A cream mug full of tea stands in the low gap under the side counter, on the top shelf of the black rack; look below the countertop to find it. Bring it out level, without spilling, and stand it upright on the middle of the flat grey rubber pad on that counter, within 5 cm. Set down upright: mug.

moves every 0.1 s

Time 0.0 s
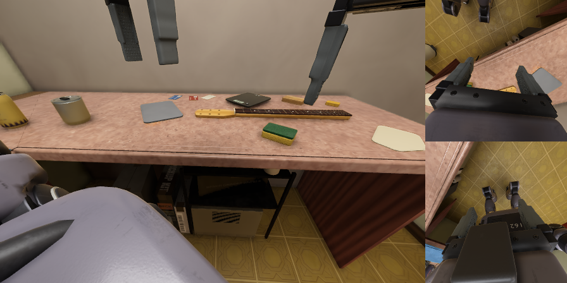C533 R541512284500600499578499438094e566475218 L474503315500600501422500562094e415478287

hold
L496508498498497499500e492507506
L491521495495491498500e481518513
L486531493492486496500
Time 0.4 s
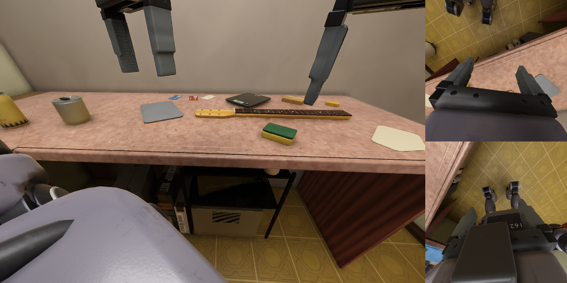C533 R541513284500600499578499438094e566475218 L472509313502600496417504555094e411482290

L485533492491484494500e470526504
L486531490491484494500e471525498
L486528491490484494500e472528499
L488527492489483494500
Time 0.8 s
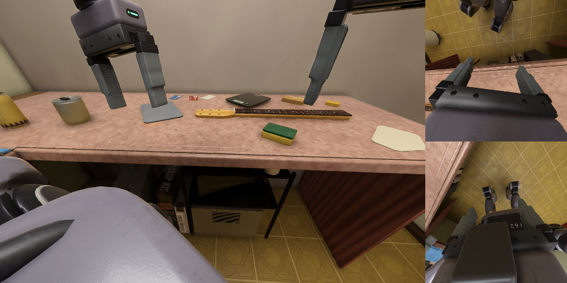C533 R541512284500600499578499438094e566475218 L466522310514598484408518533094e399493291

L490526493489483494500
L492526493489484495500
L494527494488485495500e481536504
L497529495487486495500e483535501
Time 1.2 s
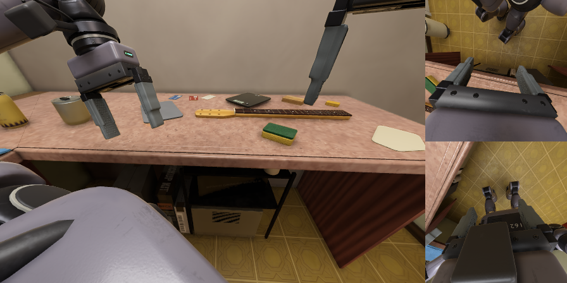C533 R541512284500600499578499438094e566475218 L464533307527592473405530507094e390508292

L499531495486487494500e485529494
L500533494486488494500e485520483
L500536493486487493500e486510473
L499536493487487492500e488504467
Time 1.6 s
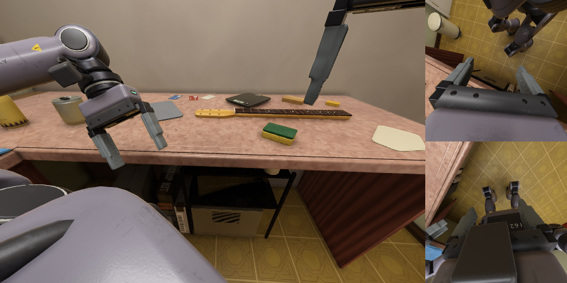C533 R541513284500600499578499438094e566475218 L464548304542582461409538484094e383517286

L499535493488487491500e490501466
L498534494489487489500e492502466
L498532494490487489500e494502469
L498531494491486489500e496502471
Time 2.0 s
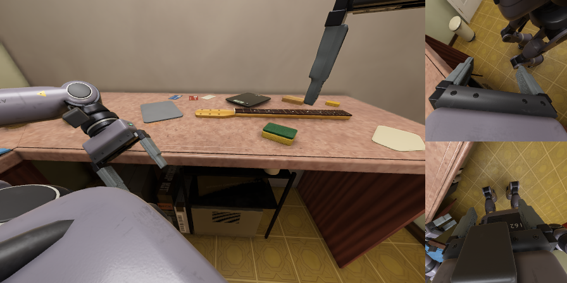C533 R541512284500600499578499438094e566475218 L463562301561567458421547461094e380518273

L499530493492486489500
L499531492492485489500
L499532491492485489500
L499532490491486491500
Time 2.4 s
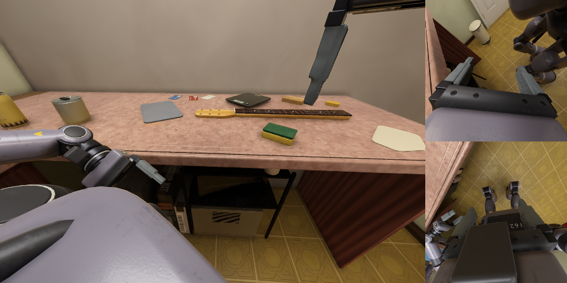C533 R541512284500600499578499438094e566475218 L463575297579551466440554440094e379520262

L499531488491488493500
L499524490493492496500
hold
L500503499
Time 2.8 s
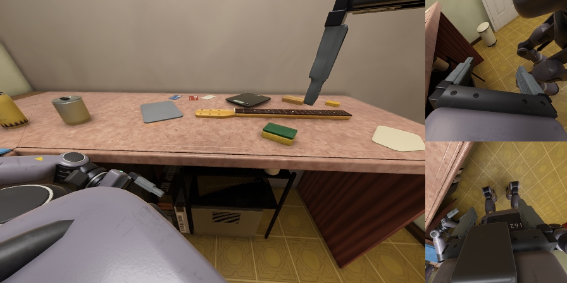C533 R541512284500600499578499438094e566475218 L463582294585544471449552431094e379523259

hold
hold
R500502500 L500501500
R500506500e500506500 L500505500e500504501
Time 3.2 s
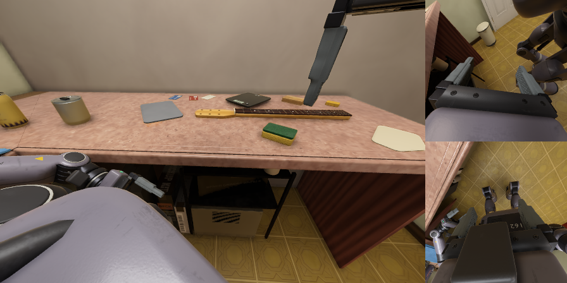C533 R541513284500600499578499438094e566475218 L463583294585544470449551431094e379522260

R500511500e500512500 L500511500e500511500
R500516500e499518500 L500517500e500517499
R500521500e500521500 L500521500e500521500
R500526500e501523500 L500526500e500524502
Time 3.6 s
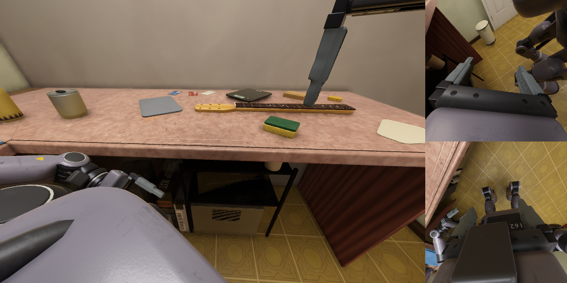C533 R541513284500600499578499438094e566474218 L463583294585544470449551431094e379521260

R500527500e502523500 L500527500e499524503
R500526500e502522500 L500526500e500523502
R500523500e501521500 L500523500e500522501
R500520500e500521500 L499520500e500521500
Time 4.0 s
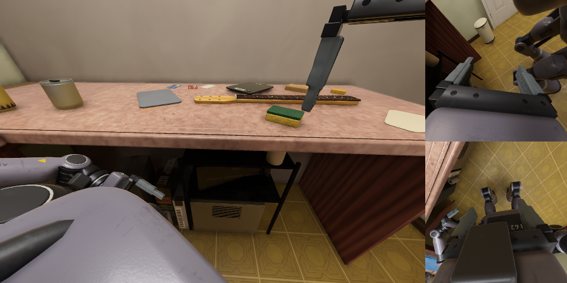C533 R541514284500600499578499438094e566474218 L463584294585544470449551431094e378522261

R500520500e499521500 L499520500e500520500
R500520500e499521500 L500520500e500521499
R500521500e500521500 L500521500e500521500
R500520500e500521500 L500520500e500521500
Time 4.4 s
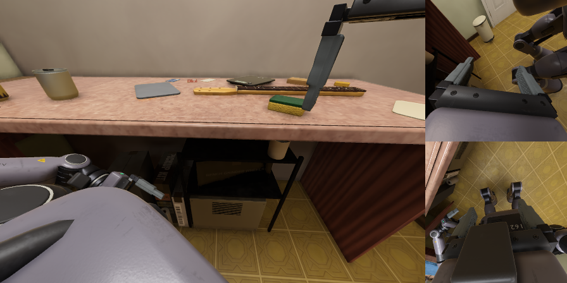C533 R541514284500600499578499438094e566474218 L463584294585544470449551431094e378522260

R500521500e500521500 L500521500e500521501
R500521500e500521500 L500521500e500521501
R500522500e500521500 L500521500e500521501
R500520500e500521500 L500520500e500521500
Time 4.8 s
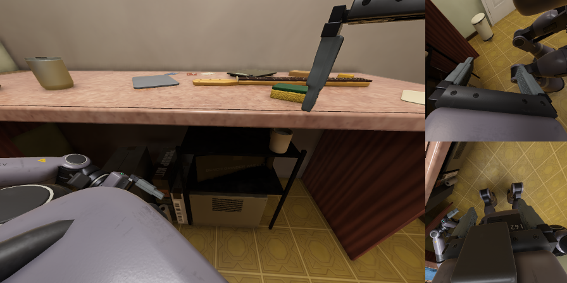C533 R541514284500600499578499438094e566474218 L463584294585544470449551431094e378522261

R500519500e499521500 L500519500e500521499
R500520500e499522500 L500521500e500521500
R500522500e500522500 L500522500e500522500
R500521500e500522500 L500521500e500522500
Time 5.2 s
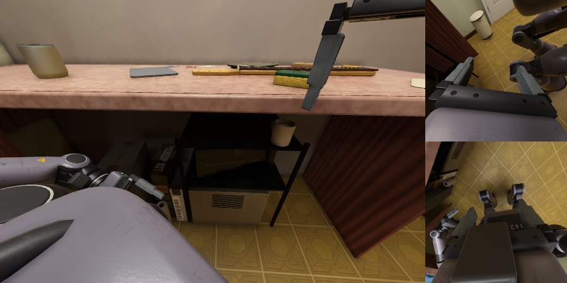C533 R541514284500600499578499438094e566474218 L463584294585544470449551431094e378521260

R500518500e499521500 L500518500e500521498
R500513500e497519501 L500513500e501517497
R500507500e498511500 L500507500e500510498
Le500503499
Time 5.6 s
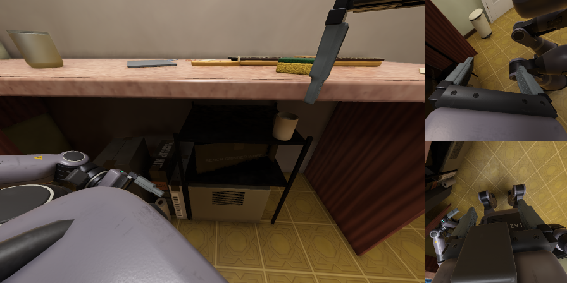C533 R541512284500600499578499438094e565475218 L463582294585544470449551431094e379522259

L500500500
hold
hold
L513499510499498499500
L526497521497495498500
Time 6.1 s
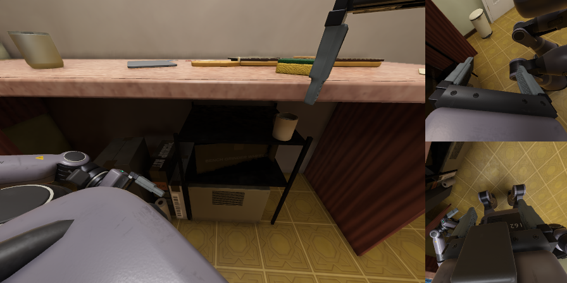C533 R541512284500600499578499438094e566475218 L465582295585544471450551430094e378523262

L537496529496494497500
L541495532496492496500
L546495534496491496500
L547494534495490496500
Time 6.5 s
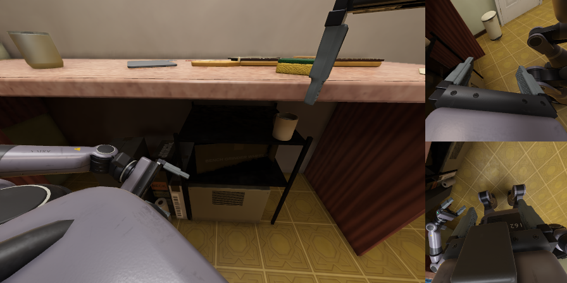C533 R541512284500600499578499438094e566475218 L481580308590538477460549423094e379530280

L548494534495490496500
L547493534495489496500
L548493534494488496500
L548493533493487495500
